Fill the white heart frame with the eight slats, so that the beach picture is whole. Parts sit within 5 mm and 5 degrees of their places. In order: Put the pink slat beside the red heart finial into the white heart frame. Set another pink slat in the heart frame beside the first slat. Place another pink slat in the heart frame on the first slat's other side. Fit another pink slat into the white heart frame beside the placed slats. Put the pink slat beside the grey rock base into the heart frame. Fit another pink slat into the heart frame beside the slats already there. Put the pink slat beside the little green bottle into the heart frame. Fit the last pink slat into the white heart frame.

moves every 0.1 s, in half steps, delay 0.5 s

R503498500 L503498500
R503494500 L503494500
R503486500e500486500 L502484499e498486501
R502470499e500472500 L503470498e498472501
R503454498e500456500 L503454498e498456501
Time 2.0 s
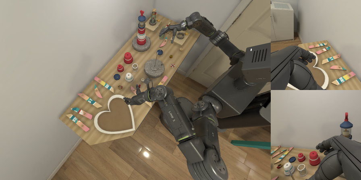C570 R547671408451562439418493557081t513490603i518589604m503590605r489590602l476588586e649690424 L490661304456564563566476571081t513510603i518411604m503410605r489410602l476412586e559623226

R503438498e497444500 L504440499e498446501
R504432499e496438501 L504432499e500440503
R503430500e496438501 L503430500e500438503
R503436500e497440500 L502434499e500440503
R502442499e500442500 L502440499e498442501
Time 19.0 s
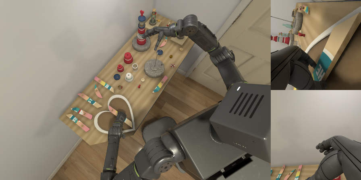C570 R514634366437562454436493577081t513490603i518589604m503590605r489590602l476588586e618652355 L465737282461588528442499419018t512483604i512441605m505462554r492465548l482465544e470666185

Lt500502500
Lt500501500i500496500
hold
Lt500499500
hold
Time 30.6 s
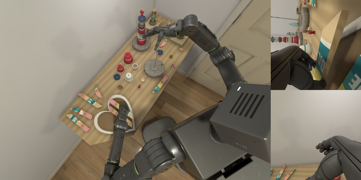C570 R514634366437562454436493577081t513490603i518589604m503590605r489590602l476588586e618652355 L467729296448577537444502417017t513481604i513440605m506462553r492464547l482465543e471673191

L503532500
L503530500
L502528499t500488497i501512497
Lt500496499i500504499
Lt500501500i500499500
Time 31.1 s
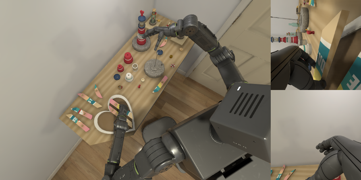C570 R514634366437562454436493577081t513490603i518589604m503590605r489590602l476588586e618652355 L467731296448577537444502417017t513481604i513440605m506462553r492464547l482465543e471674191

Lt500501500
Lt500502500i500498500
Lt500502500i500498500
L502500499t500503500i500497500
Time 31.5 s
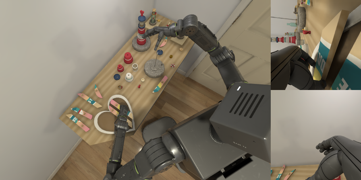C570 R514634366437562454436493577081t513490603i518589604m503590605r489590602l476588586e618652355 L467736296448577537444502417017t513481604i513440605m506462553r492464547l482465543e473676192

Lm500500501r500500501l500500501
L502498499497500500500m500501505l500501502
L503496500486500508500m500502506r500502505l501502503
L505492504473500517500m500501506r500501504l501501504
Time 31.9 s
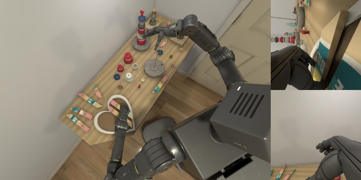C570 R514634366437562454436493577081t513490603i518589604m503590605r489590602l476588586e618652355 L467737296448577537444502417020t512483604i513438605m506462553r492464547l482465543e473677192

L506490505463500524500m500500505e495526538
L505488504461500528500r500500502l500500502
L500492497469500522500
L496496488r500500502l500500501
L491498484l500500501
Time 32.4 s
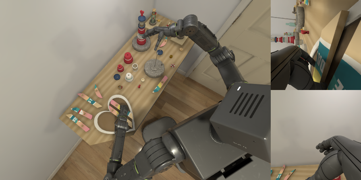C570 R514634366437562454436493577081t513490603i518589604m503590605r489590602l476588586e618652355 L467737296448578535444500417024t512486604i513436605m506464557r492465549l482466544e473677193

L488500479m500500501r500500502l500500501
L488500479l500500501
L488500479l500500501
Ll500500501
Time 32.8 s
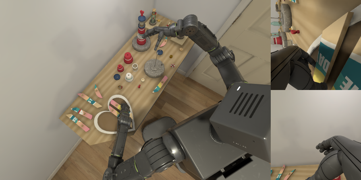C570 R514634366437562454436493577081t513490603i518589604m503590605r489590602l476588586e618652355 L467736296437575520445475420024t512486604i513436605m506464562r492466553l482467548e472681198

hold
L502498499
L505496504
L506494505
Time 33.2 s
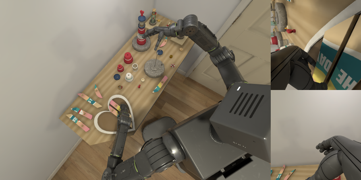C570 R514634366437562454436493577081t513490603i518589604m503590605r489590602l476588586e618652355 L465736294436575518446473421024t512486604i512435605m506464562r492466555l482467549e471679197

L505496504
hold
hold
hold
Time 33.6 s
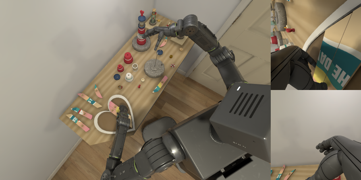C570 R514634366437562454436493577081t513490603i518589604m503590605r489590602l476588586e618652355 L464736292436575518446473421024t512486604i512435605m506464563r492466555l482467549e470677196

L502478499
L497456500t500503500i500497500
L471436511t500505500i500495500
L439428522502500499500i500495500
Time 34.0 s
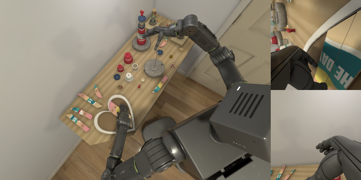C570 R514634366437562454436493577081t513490603i518589604m503590605r489590602l476588586e618652355 L465735293436575518446473421024t512486604i512435605m506464563r492466555l482467549e471678196

L406430534506500495500
L383436540513498493500
L370446545516498491500
L364456544519498492500
L360478542521496492500
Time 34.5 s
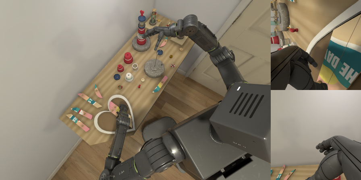C570 R514634366437562454436493577081t513490603i518589604m503590605r489590602l476588586e618652355 L464731294436575518446473421027t512488604i512433605m506464563r492466555l482467549e468675197

L358500539521496492500e480498544
L360528535521494492500e493528555
L364548534520496493500e502552568
L373560533517496493500
